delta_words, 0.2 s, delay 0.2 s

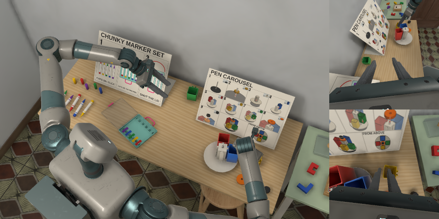R 342 1705 839, 26 92 31, 77 0 -64, 22. L -50 1520 1094, 64 76 -11, -17 0 -98, 60. Base. Camera 1775, -3 84 54, 100 4 0

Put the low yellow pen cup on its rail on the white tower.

R right 4 down 27 away 5 tipaway 0 L right 0 B500500500
